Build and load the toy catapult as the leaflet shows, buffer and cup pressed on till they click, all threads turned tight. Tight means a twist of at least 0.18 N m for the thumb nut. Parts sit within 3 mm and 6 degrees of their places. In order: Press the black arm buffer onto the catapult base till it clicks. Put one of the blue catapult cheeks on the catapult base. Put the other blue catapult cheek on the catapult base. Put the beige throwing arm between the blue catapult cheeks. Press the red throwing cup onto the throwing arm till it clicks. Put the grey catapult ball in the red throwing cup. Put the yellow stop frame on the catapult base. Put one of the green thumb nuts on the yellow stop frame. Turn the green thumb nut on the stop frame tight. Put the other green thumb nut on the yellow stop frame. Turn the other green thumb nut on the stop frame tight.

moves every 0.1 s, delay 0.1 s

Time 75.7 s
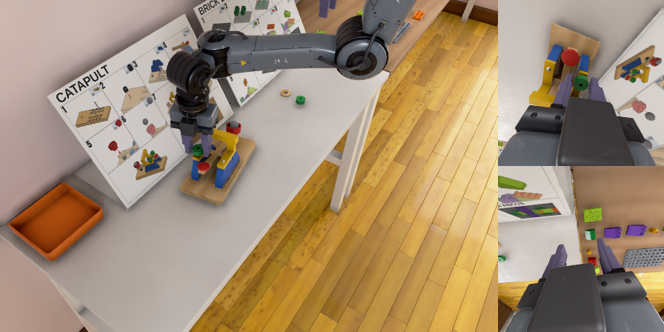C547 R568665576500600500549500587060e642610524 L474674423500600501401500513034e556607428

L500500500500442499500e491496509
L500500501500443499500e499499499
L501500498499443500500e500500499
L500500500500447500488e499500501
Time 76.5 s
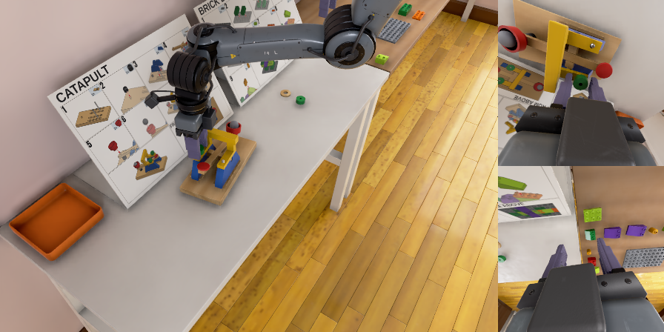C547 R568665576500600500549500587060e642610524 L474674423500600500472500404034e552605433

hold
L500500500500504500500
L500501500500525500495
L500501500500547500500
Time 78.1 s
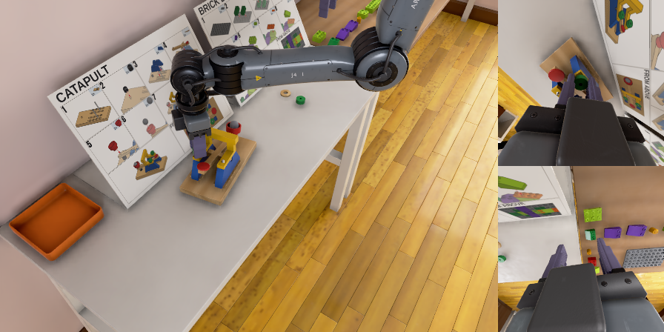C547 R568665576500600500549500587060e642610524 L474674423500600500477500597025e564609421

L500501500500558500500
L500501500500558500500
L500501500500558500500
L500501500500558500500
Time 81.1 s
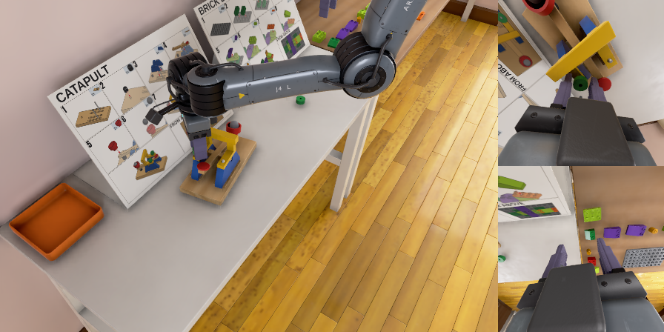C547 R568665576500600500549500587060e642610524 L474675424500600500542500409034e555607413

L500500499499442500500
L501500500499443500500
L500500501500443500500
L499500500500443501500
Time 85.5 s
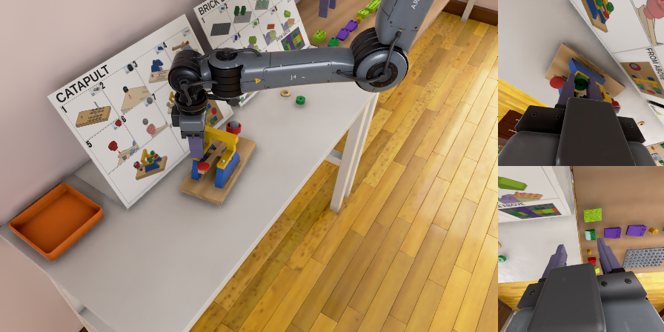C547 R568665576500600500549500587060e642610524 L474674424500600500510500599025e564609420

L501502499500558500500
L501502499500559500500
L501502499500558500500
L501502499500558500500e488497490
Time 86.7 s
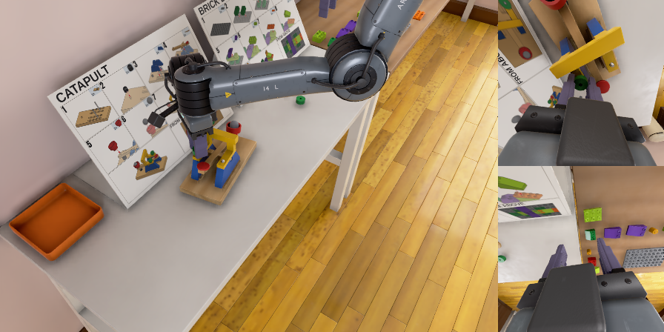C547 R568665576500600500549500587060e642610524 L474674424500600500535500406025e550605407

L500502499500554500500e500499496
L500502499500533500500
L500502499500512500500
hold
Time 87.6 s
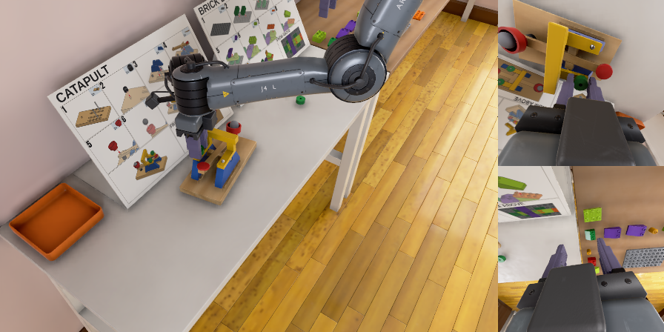C547 R568665576500600500549500587060e642610524 L474675424501600500471500404035e549604406

hold
hold
L499500501500486501500
L499500501500462501500e514507517
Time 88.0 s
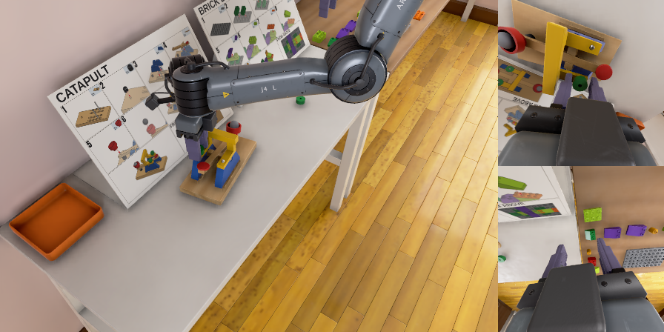C547 R568665576500600500549500587060e642610524 L474675423500600500471500404034e549604405

L501500501500447500500
L501500501500443500500
L500499499500442500500
L500500499500442500500
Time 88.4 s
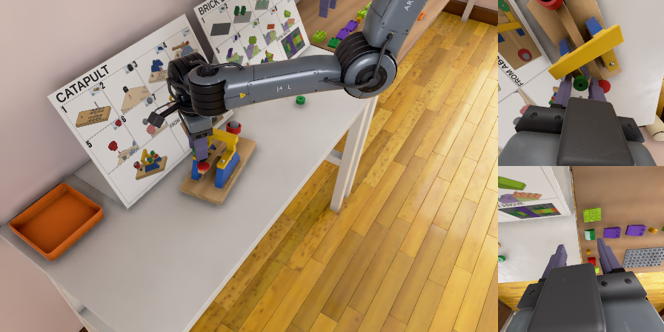C547 R568665576500600500549500587060e642610524 L474675424500600500552500414034e556607413

L500500500499443500500
L500500501499443500500
L500500500500443500500
L500500500500443500500
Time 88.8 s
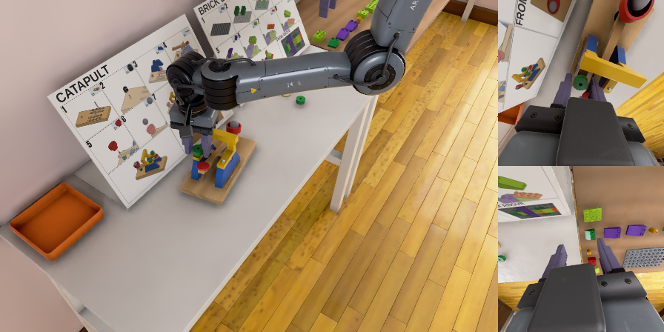C547 R568665576500600500549500587060e642610524 L474675423500600500599500487034e561609417

L500500500499443500500
L500500500499443500500
L500500500500443500500
L500500500500443500500
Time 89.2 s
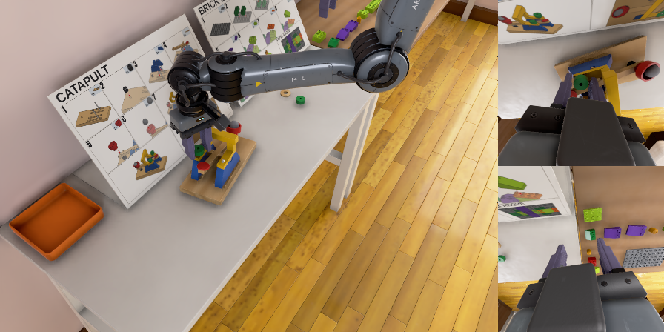C547 R568665576500600500549500587060e642610524 L474675423500600500572499569034e564609420

L499499501499442500500
L499499500499442500500
L500500499500443500500
L500501500500443500500
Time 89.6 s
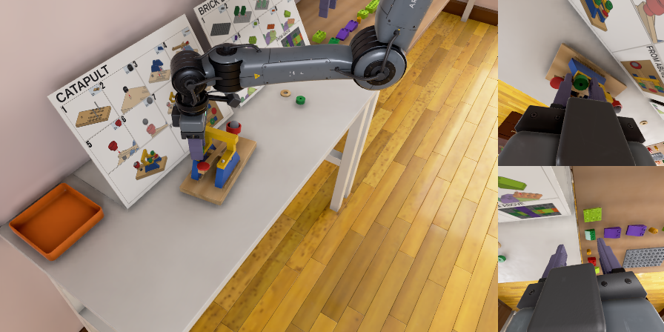C547 R568665576500600500549500587060e642610524 L474675423500600500490500600034e564609422

L500500500499443500500
L500499500499443500500
L500500500500443500500e487497511
L500501500500443500500
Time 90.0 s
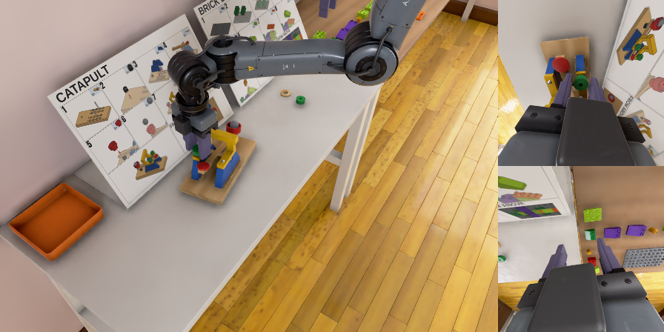C547 R568665576500600500549500587060e642610524 L474675423500600500416500555034e561609424

L500500501500443500500
L500499500500442499500
L500500499500442499500e485493516
L500500500500443500500e493496509
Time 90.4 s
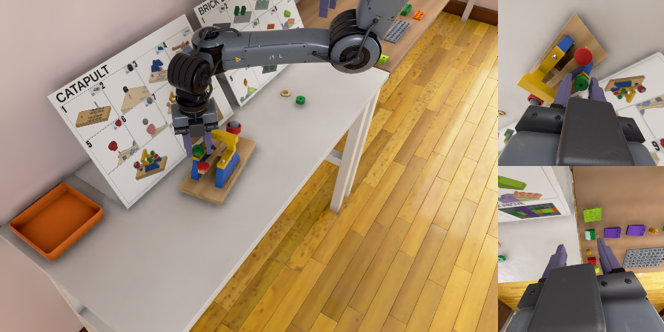C547 R568665576500600500549500587060e642610524 L474675423500600501405500468034e554606431

L501500501499443500500e497498503
L501500499499443499500e498499500
L499500499500456500488e499500498
L499500500500479500500
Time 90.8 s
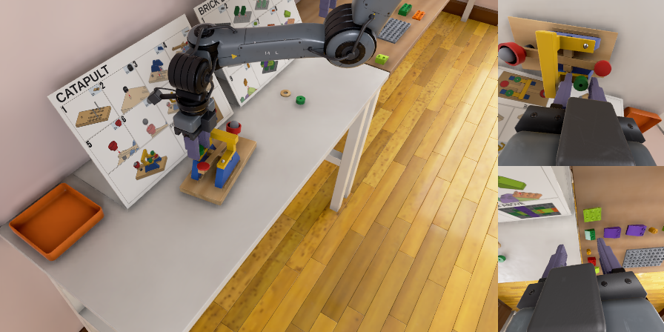C547 R568665576500600500549500587060e642610524 L474675423500600500462500407034e552605434

hold
hold
hold
hold
L500500499500514500495
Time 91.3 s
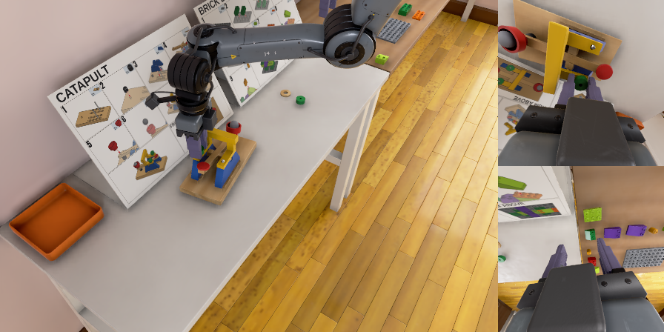C547 R568665576500600500549500587060e642610524 L474675424500600500472500404026e552605434

L500501499500538500500
L500501499500553500500
L500501500500557500500
L500501500500558500500
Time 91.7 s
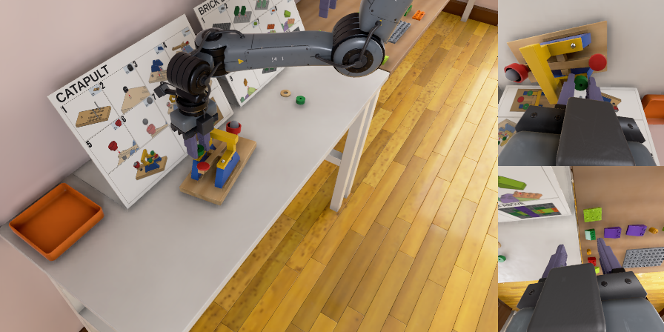C547 R568665576500600500549500587060e642610524 L474675423500600500423500436025e556607429

L500501500500559500500
L500501500500559500500
L501502500500559500500
L501502500500559500500
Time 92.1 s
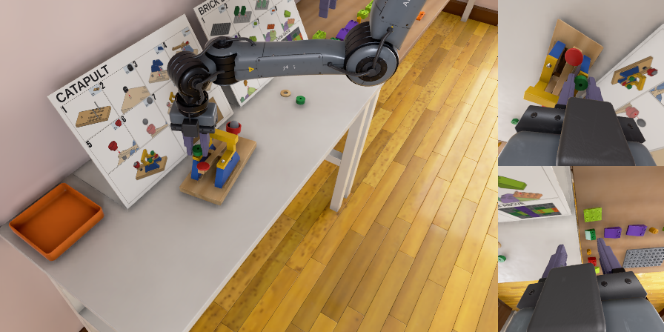C547 R568665576500600500549500587060e642610524 L474675423500600500402500521025e561609424

L501502500500558500500
L501502500500558500500
L501502500500559500500
L501502500500559500500
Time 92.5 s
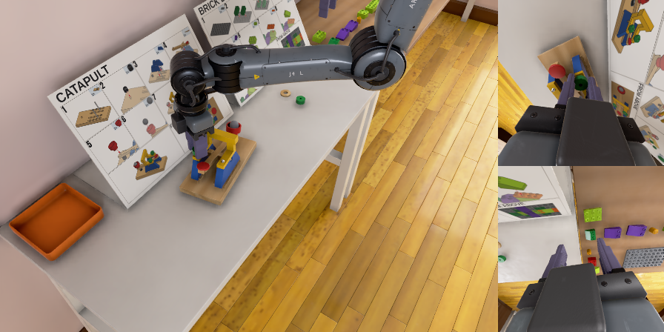C547 R568665576500600500549500587060e642610524 L474675424500600500455500589025e564609422

L502502500500558500500
L502502499500558500500
L502502499500559500500
L501502499500559500500
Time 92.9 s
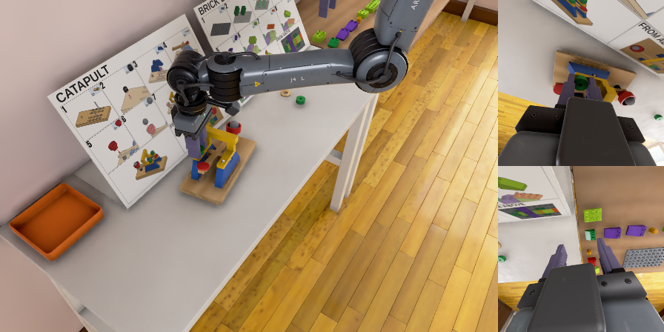C547 R568665576500600500549500587060e642610524 L474675424500600500542500591025e564609419

L501502499500558500500
L501502499500558500500
L501502498500559500500e487496488
L501502498500558500500
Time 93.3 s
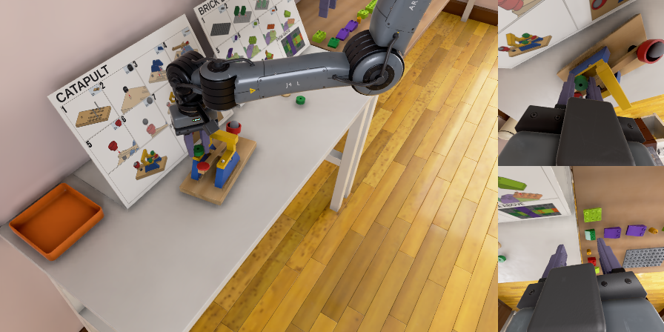C547 R568665576500600500549500587060e642610524 L474675424500600500594500534025e561609417

L501503498500558500500
L500503498500559500500
L500503499500559500500
L500503499500558501500
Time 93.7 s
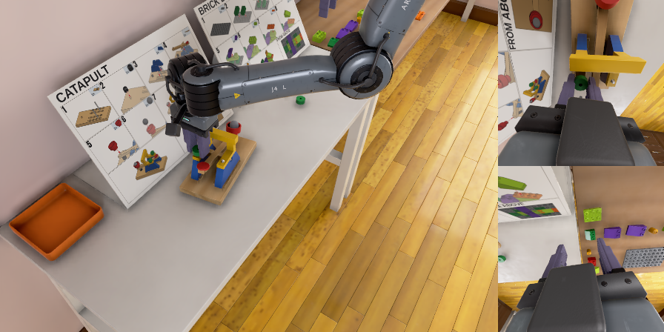C547 R568665576500600500549500587060e642610524 L474675424501600500579500438025e554606411

L500503499500558501500
L500503499500558500500e484488471
L500503499500558500500
L500503499500546500500
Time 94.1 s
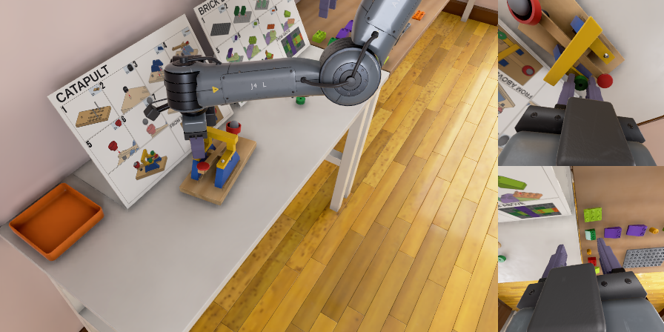C547 R568665576500600500549500587060e642610524 L474675424501600500502500400025e546601399

L500503499500522501500
hold
L500503500499502500500
hold
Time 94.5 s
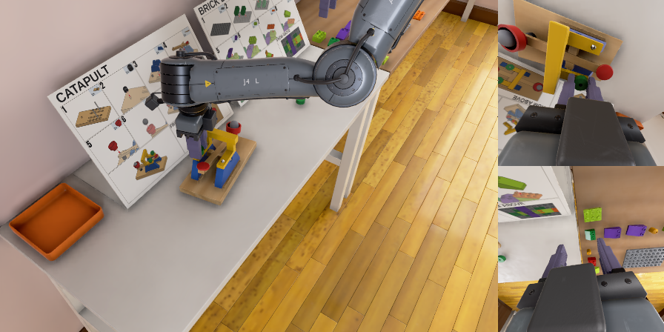C547 R568665576500600500549500587060e642610524 L474675424500600501473501404026e543598394

hold
L501503499500501500510
L500503499500501500509
hold
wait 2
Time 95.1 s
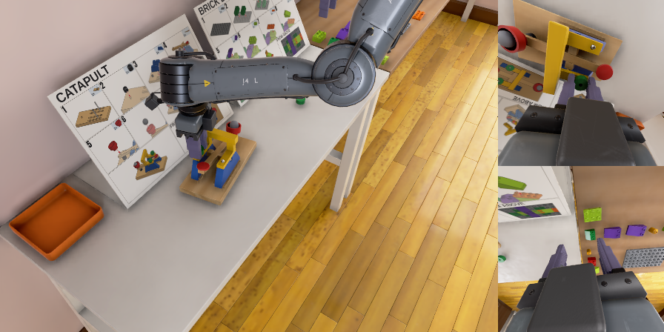C547 R568665576500600500549500587060e642610524 L474675424500600500472500404026e542598394

hold
L500496501500493501500e504503505
L500490501500480501500e506506512
L496485503501477501500e509512528
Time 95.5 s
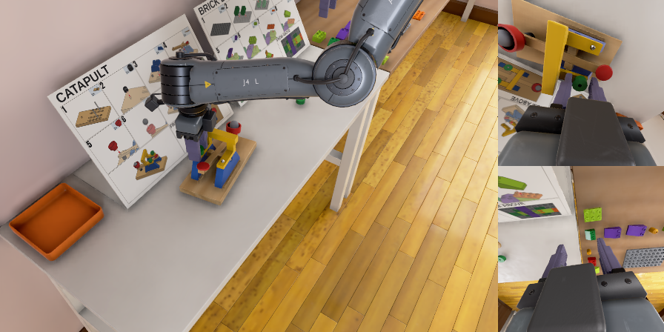C547 R568665576500600500549500587060e642610524 L474675423500600500476500403035e543599394

L496485502500483501500e517518552
L502488500499488499500e518516556
L506490500499490498500e512508545
L502488499499491499500e506504534
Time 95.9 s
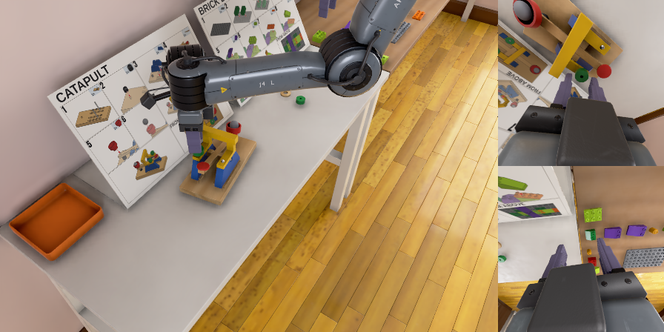C547 R568665576500600500549500587060e642610524 L474669424499600501504501400035e549605413

L505487504499485500511e512504532
L515486515499473500500e529506533
L524489525500464500500e538507525
L527497528500459500500
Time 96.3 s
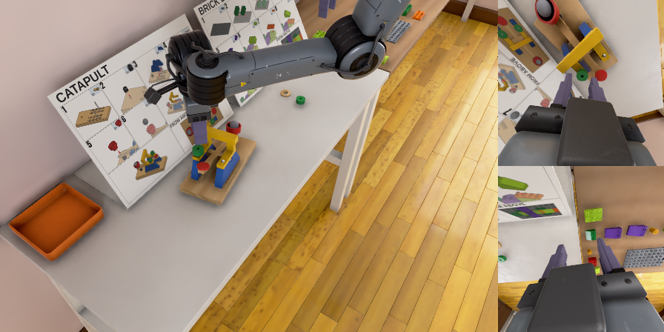C547 R567665576500600500549500587060e642610524 L477663427500600500531500405035e556607429

L526502528499457500500
L526504528500456500500
L527505529500456500500
L527505529500457500500
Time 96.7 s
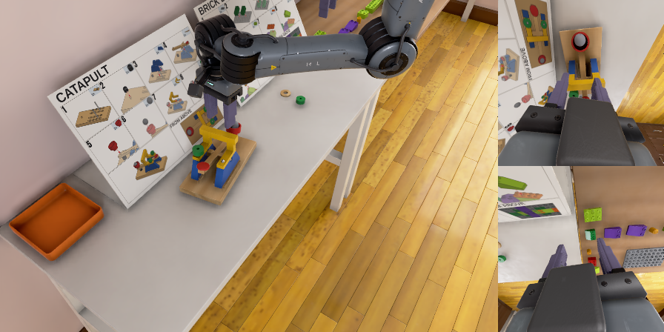C547 R568665576500600500549500587060e642610524 L489663439500600500583500444046e572609430

L526505528500457500500
L526505528501456500500
L527507529501456500500
L527508528500457500500
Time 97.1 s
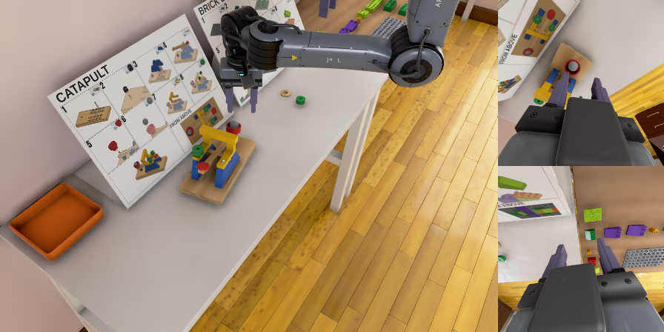C547 R568665576500600500549500587060e642610524 L501665452500600500600500508046e584610424

L527509528500457500500
L527510528500456500500
L527511529501456500500
L526512529501456500500
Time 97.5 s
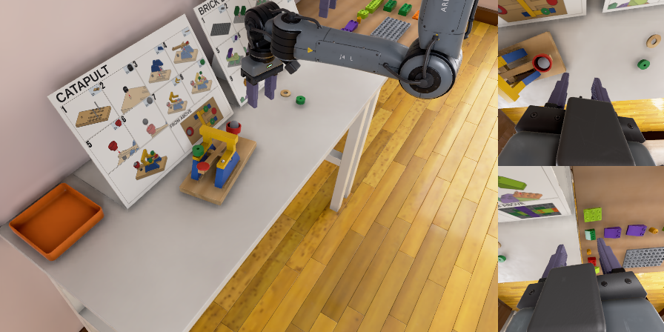C547 R568665576500600500549500587060e642610524 L513669465500600499572501569046e587609414

L526513528500457500500
L527514528500457500500
L527514528501456500500
L527514529501456500500
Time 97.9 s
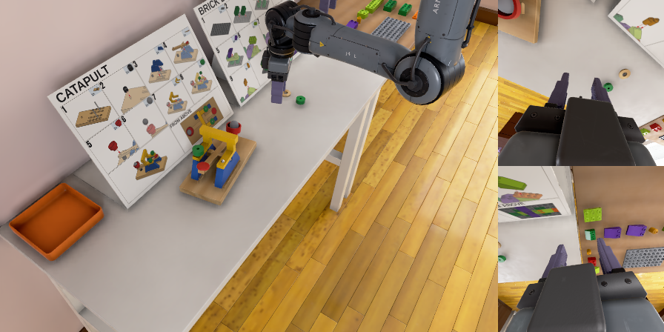C547 R568665576500600500549500587060e642610524 L525675478500600499513501599046e585609411

L527514529500457499500
L526514528500457500500
L524513525500461500500
L519510520500469500500e503500516
